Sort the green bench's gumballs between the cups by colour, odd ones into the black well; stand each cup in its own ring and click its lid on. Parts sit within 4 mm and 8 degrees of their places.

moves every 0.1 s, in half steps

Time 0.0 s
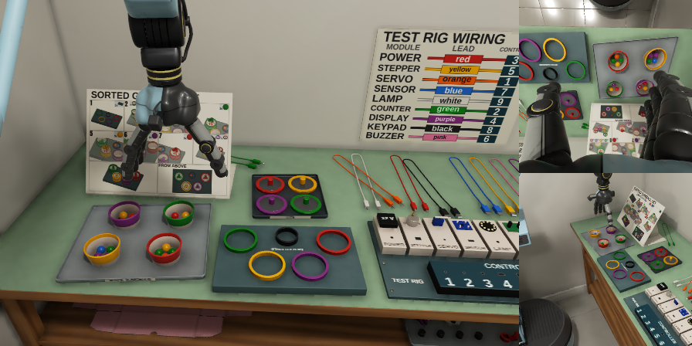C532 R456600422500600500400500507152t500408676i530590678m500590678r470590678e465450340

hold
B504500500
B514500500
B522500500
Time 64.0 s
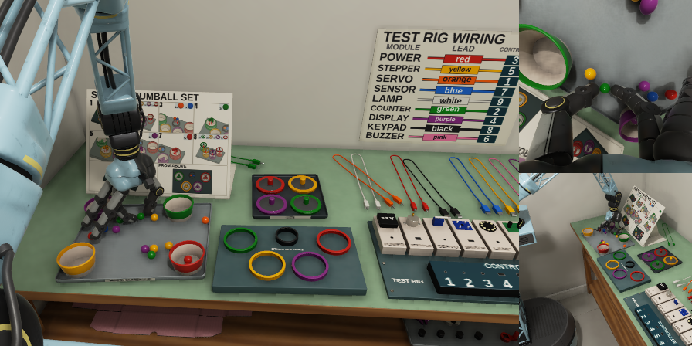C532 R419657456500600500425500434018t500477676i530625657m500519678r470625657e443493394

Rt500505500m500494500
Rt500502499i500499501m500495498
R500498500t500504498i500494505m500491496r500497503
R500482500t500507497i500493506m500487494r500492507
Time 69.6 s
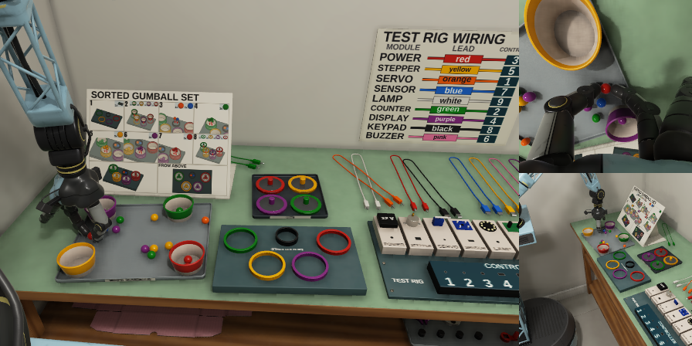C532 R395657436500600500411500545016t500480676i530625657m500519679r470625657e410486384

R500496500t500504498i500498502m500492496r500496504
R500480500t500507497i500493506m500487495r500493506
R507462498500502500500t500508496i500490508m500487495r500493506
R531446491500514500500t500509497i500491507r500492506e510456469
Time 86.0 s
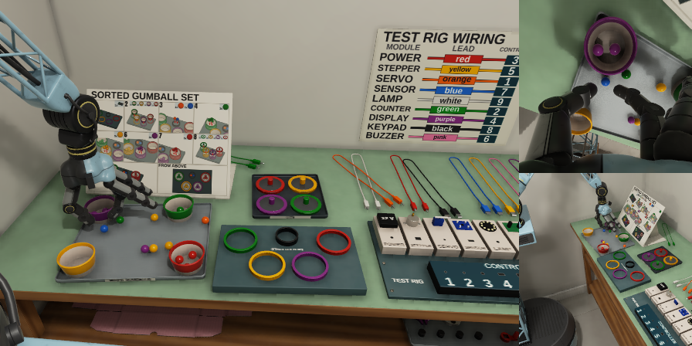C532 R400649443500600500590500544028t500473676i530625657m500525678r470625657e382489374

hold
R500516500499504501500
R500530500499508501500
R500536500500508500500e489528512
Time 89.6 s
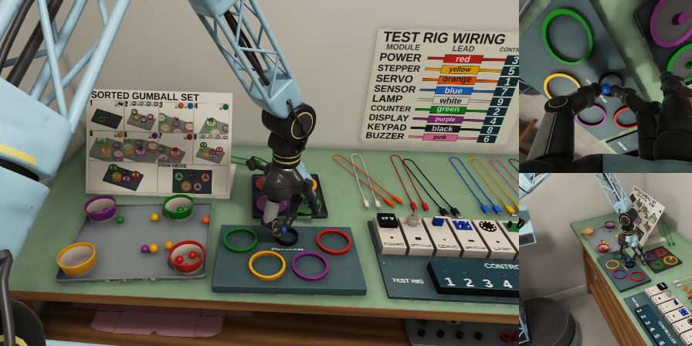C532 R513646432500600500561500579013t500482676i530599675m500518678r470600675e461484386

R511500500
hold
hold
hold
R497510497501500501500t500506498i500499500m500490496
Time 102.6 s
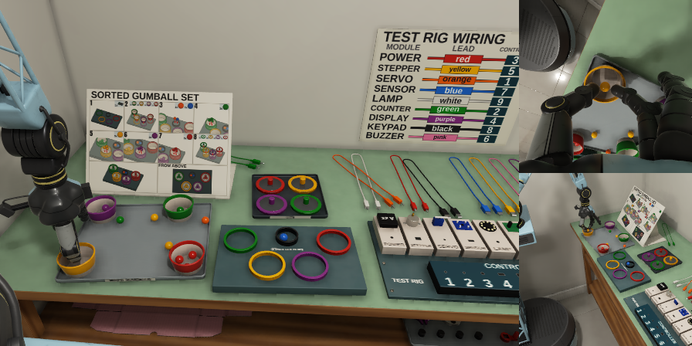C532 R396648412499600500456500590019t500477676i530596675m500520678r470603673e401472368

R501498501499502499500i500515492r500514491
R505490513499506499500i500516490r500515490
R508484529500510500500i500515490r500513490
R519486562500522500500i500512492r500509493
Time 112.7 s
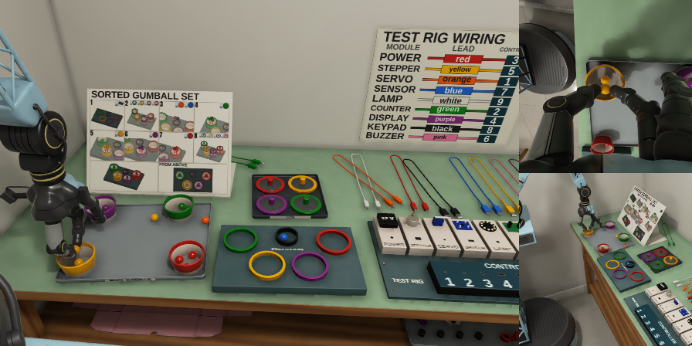C532 R396646413500600500496500600013t500481675i530600674m500517677r470595676e394472365

Rt500506498m500492497r500499500
R501508499501500501500t500502499i500501500m500497499r500501500
R501516499t500499500m500501500
R501514499
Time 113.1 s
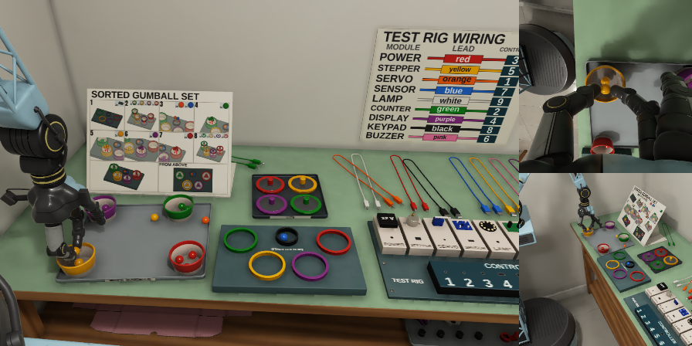C532 R396648412500600500496500600015t500480676i530601674m500519678r470596676e395472367

R500506500t500499500m500501500
Rt500499500
Rt500497500m500503500
Rt500496500m500504500
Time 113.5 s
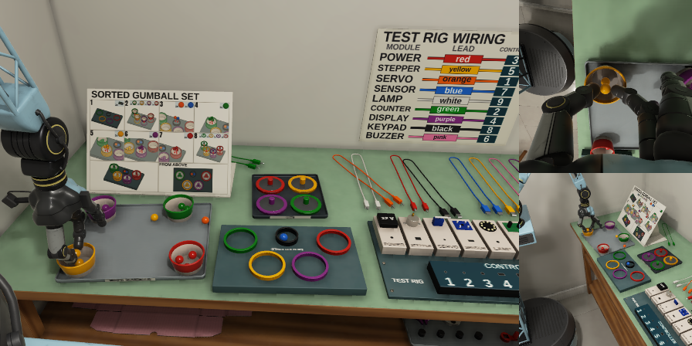C532 R396649412500600500496500600018t500478676i530601674m500520678r470596676e395473367

R500496500t500496500i500507496r500508495
R503480503500498500500t500497500i500510493r500516491
R509466511500496500500t500498500i500517488m500501500r500518489
R528468535500482500500i500513490m500501500r500518488
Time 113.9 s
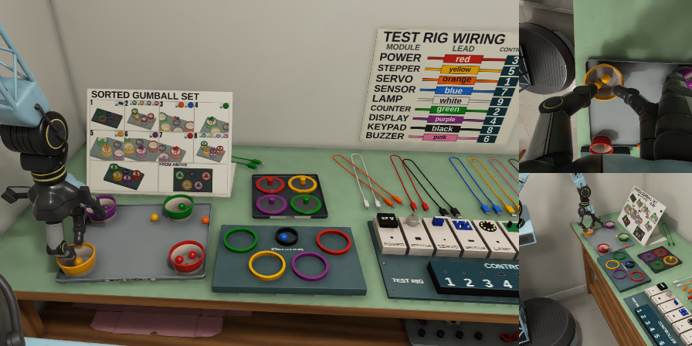C532 R397645413500600500495500600026t500474676i530609670m500523678r470610668e396471365

R547482558500468500500t500499500r500514490
R559498575500462500500r500509492
R560508576500460500500i500505496r500505496e551524548
R559514575500460500500i500505496e551530551
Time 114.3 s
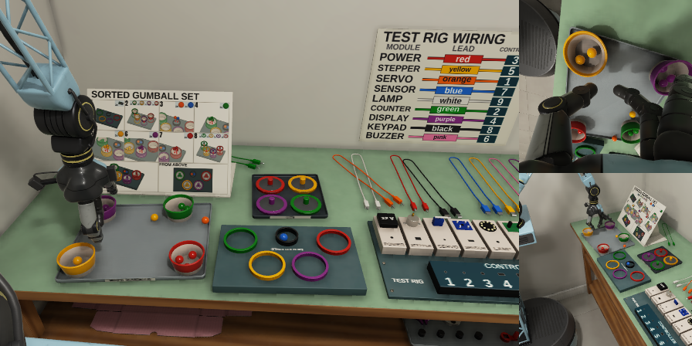C532 R407643427500600500470500595027t500474676i530618663m500524678r470623658e406472372

R560518576500460500500i500505496e554532551
R562516577500460500500i500505495e557534548
R557516573500460500500e555534544
R553514566501464501500i500504496e552532538
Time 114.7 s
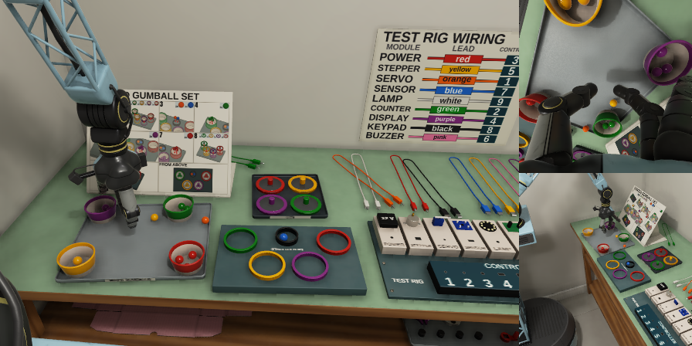C532 R419647442500600499444501583027t500474676i530621661m500524678r470625657e417480382

R546512560501468501500i500503497e546528533
R540510548503474500500i500503497e537524524
R529508539503480500500e530518518
R519506524501488499500i500503497e519512512
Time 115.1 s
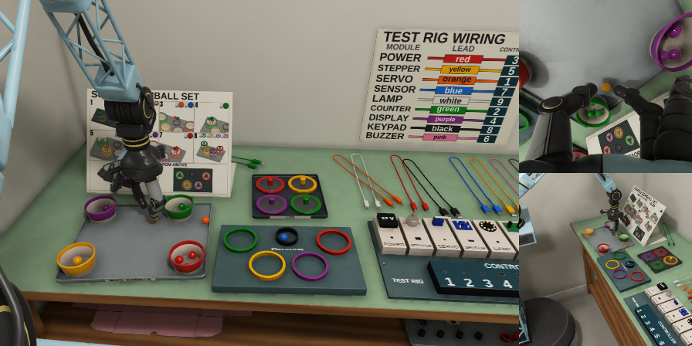C532 R427649453499600500428500570027t500474676i530619662m500524678r470624657e425485387

R513502515500494500500i500503497e512506508
R504500507i500506495e506502503
Ri500507494
Ri500507493
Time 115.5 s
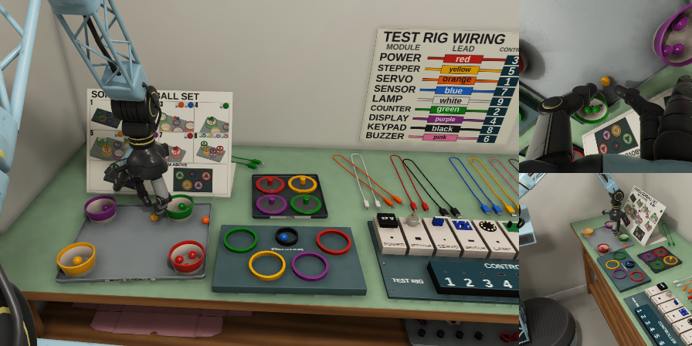C532 R429650455499600500426500568027t500474676i530620661m500524678r470624657e427486389

Ri500503497
R500502500i500502498
R500514500501500499500i500503497
R499528499i500504496
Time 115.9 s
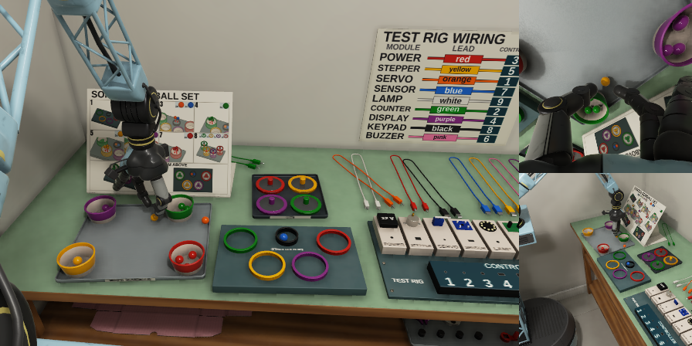C532 R429651455500600500426500568027t500474676i530622660m500524678r470624657e426487389

R499534499
R500530500t500501500i500503497m500499500
R500518500t500505500m500496500
R499510499
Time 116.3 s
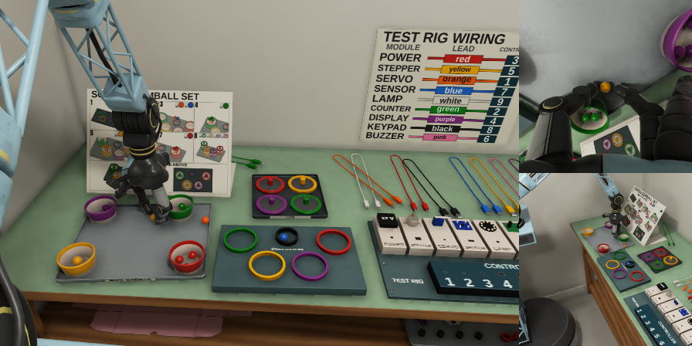C532 R429656455500600500426500568026t500474676i530621660m500524678r470624657e426491391

R500504500t500505500m500496500
R500502500t500505500m500496500
Rt500505500m500496500
Rt500505500m500495500
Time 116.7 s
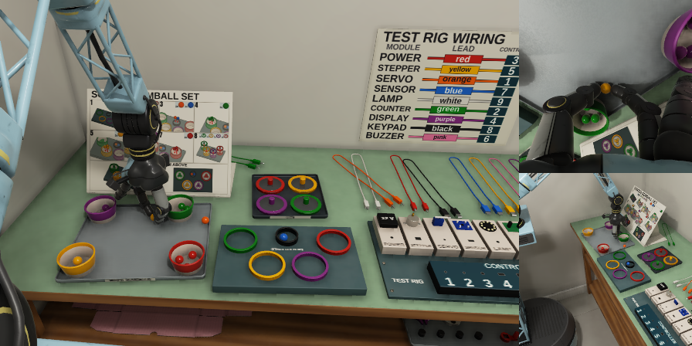C532 R429657455500600500426500568016t500480676i530621660m500519678r470624657e426491392

R500496500t500502499i500503497m500496498
R500482500t500504498i500500499m500491496r500497503
R497462494t500507497i500496503m500487495r500492507
R484438476i500494505m500489496r500491508
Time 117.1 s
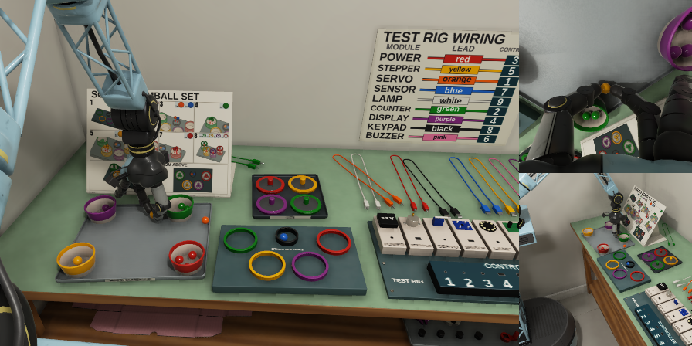C532 R429654455500600500426500568014t500481676i530616664m500518677r470621660e426488390

R466426457t500508497i500495504m500488496r500491507
R446448432i500496503r500492506
R434482416r500493505
R428506407i500497502r500493504
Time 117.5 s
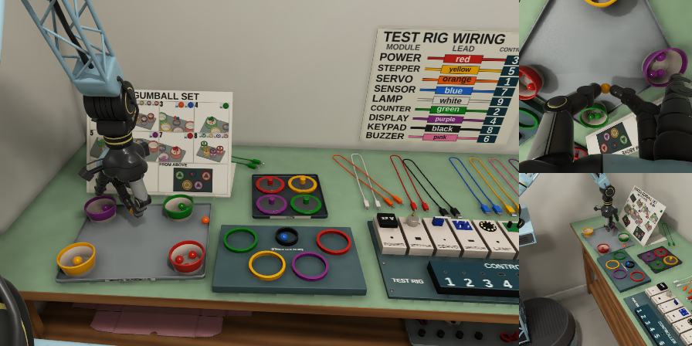C532 R419643442500600501426499568013t500481676i530610669m500517678r470611668e420476380

R428508404
R428508404r500496502e444480463
R431508410i500499501r500493504
R440508421
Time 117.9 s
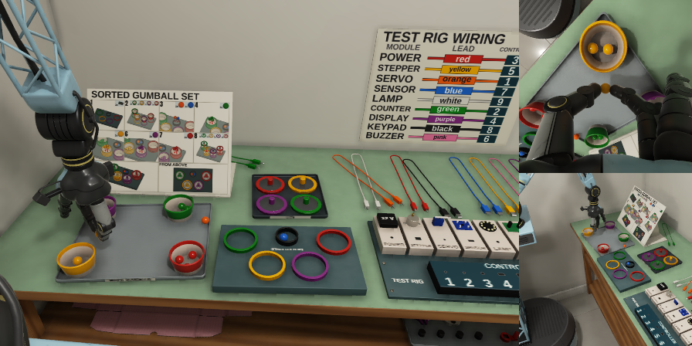C532 R404645423500600501426499568013t500481676i530609670m500517678r470604672e410472372

R451506435
R468504456r500497501
R478502474
R490500488r500498501
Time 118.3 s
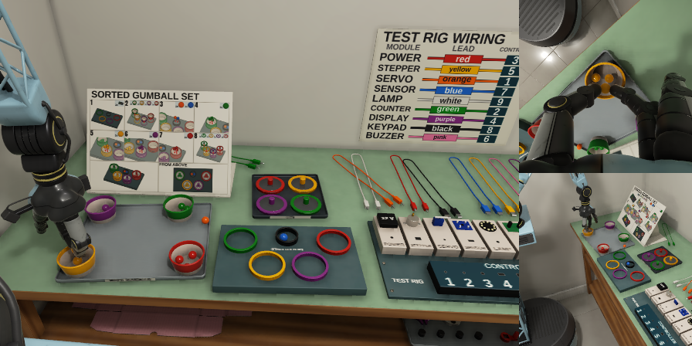C532 R397646413500600501426500568013t500481676i530606672m500517678r470599675e404470369

Rr500496501
hold
hold
R501510501t500504498m500494498r500501500
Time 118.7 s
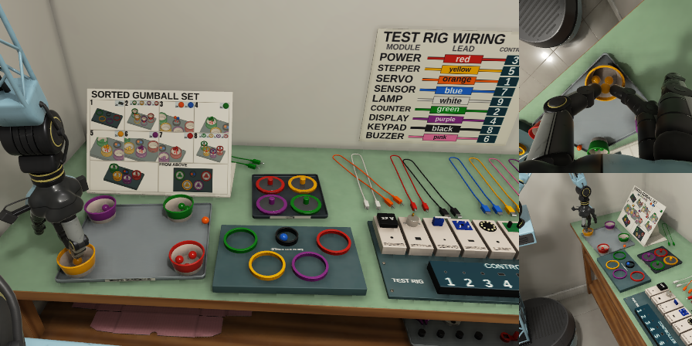C532 R396646412500600500426500568013t500481676i530606672m500517678r470594676e404470368

R503516503t500499500i500501500m500499500r500502500
R503514503497500500500m500501500
Rr500501500
Rt500499500i500500501m500501500
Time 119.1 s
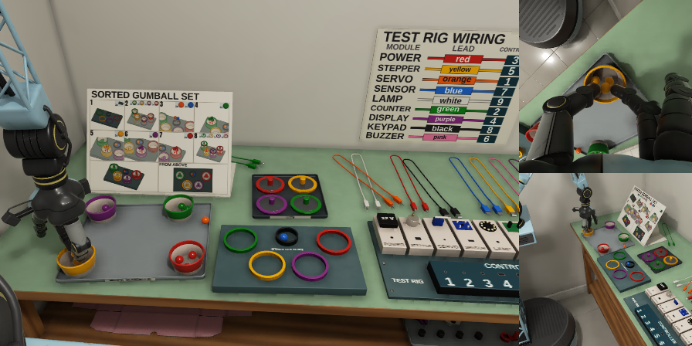C532 R396648413500600499426501568016t500479676i530606671m500519678r470596676e404472370

Ri500498502m500501500
Rt500494500i500501500m500505500r500502499
R501498499500498500500i500508495r500514492
R507488504500496500500i500515489r500517490
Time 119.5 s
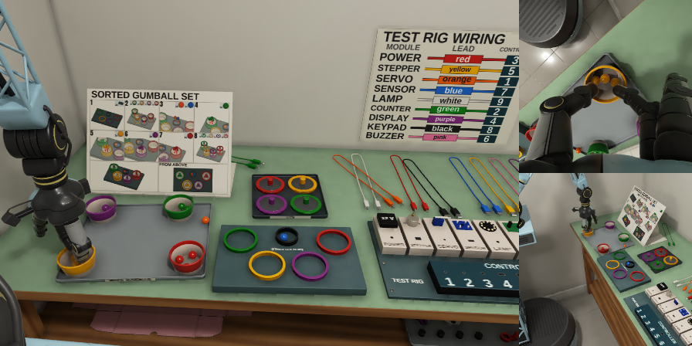C532 R396648412500600499426501567024t500475676i530607671m500523678r470601674e404472370

R519478512500492500500i500512491r500516490
R543478527500480500500r500514490
R566488541500466500500i500507494r500511491
R579500547499460499500i500506495
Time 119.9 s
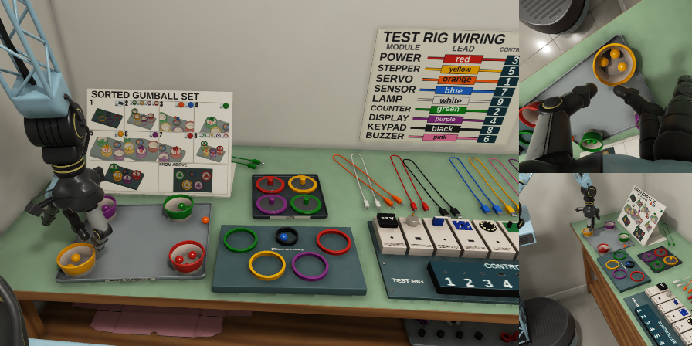C532 R406645419500600499415501553027t500473676i530621660m500524678r470621660e412470371

R581506549499460499500r500503497
R579506547501460499500i500502498r500505496
R581506549501460499500i500501499
R581506549500460500500r500504497
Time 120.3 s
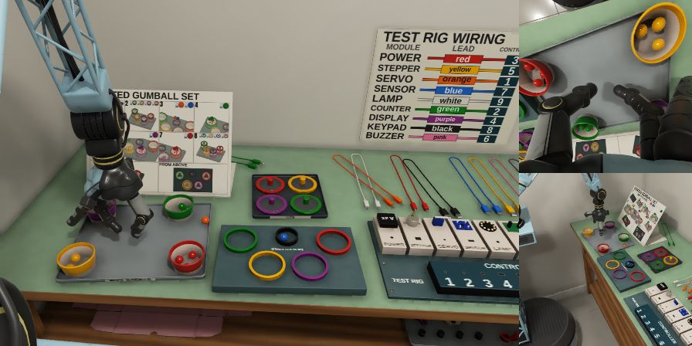C532 R421646427501600499405501530027t500473676i530623659m500524678r470624658e426473378

R581506549499460499500i500503497e564518525
R581506549500460497500
R579506547501460499500
R579508547501460499500
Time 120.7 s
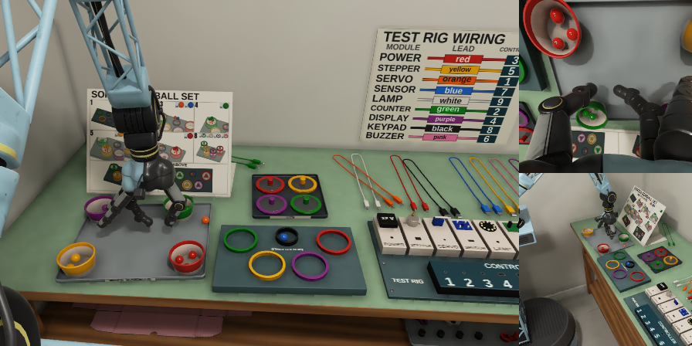C532 R439647439502600499400502497027t500473676i530623659m500524678r470624658e440477383

R582506547501460499500
R578506546501460499500
R576506547501462499500
R568506542500466500500
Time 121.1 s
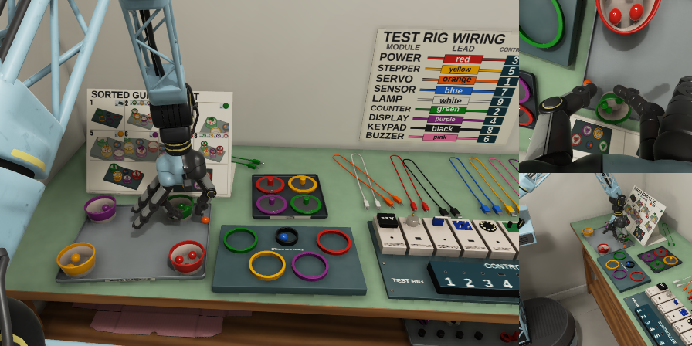C532 R455649449503600500405503469027t500473676i530623659m500524678r470624658e455482385

R556506534500472500500
R539502523501482499500
R523502513501488499500
R510500507
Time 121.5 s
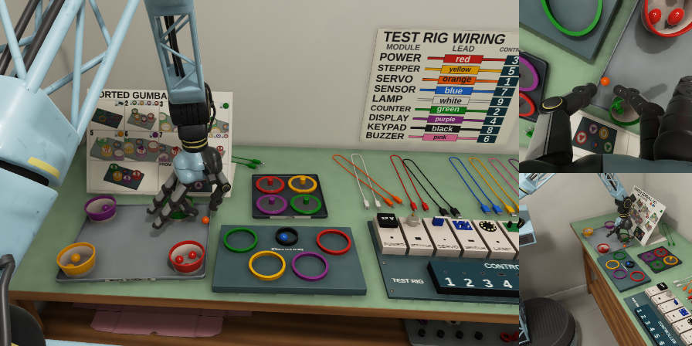C532 R462649453503600501410503457027t500473676i530623659m500524678r470624658e463485387

hold
hold
hold
R499514499501500501500
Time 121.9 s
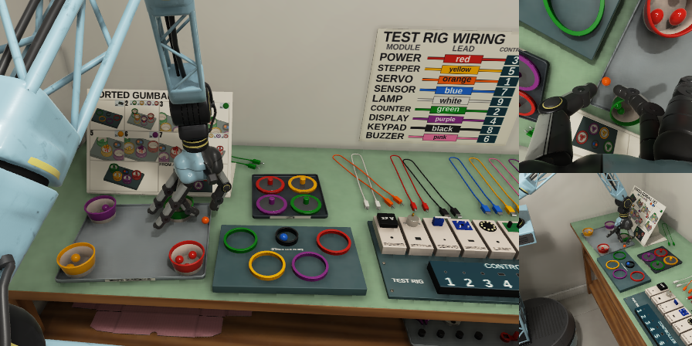C532 R463649453503600501410504457027t500473676i530623659m500524678r470624658e464485387

R500528497
R500534497
R499530499t500502500i500502498m500498500
R499520499t500505500m500495500
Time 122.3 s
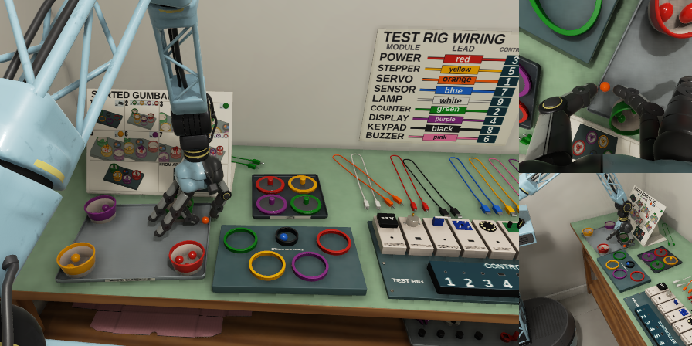C532 R462656453503600501410503457026t500474676i530622659m500523678r470624658e464489389

R500510500t500505500m500495500
Rt500505500m500495500
R500502500t500505500m500495500
Rt500505500m500495500
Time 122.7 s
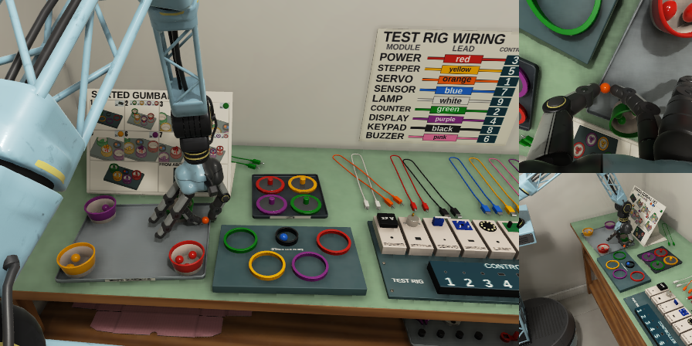C532 R462657453503600502410503457015t500479676i530622660m500518678r470624658e464490390

Rt500501500m500499500
R501498499t500503499i500502498m500494498r500499500
R501486496500502500500t500506497i500498501m500490495r500496503
R510472490500506500500t500508496i500494505m500487494r500492506e497476483
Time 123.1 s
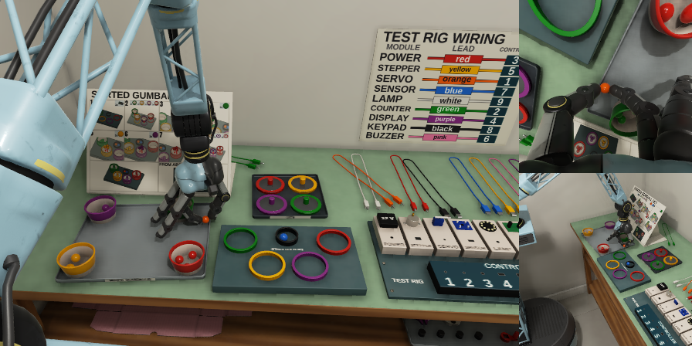C532 R463655452503600502410503458013t500480676i530618663m500516678r470617663e464489389

R543464480500516500500i500493506m500488495r500493505e516470474
R584468472500524503500t500509497i500494504m500488496r500495503e543472469
R611474467500528503500i500495503r500498501e561478467
R615480466499530501500i500495503r500501499
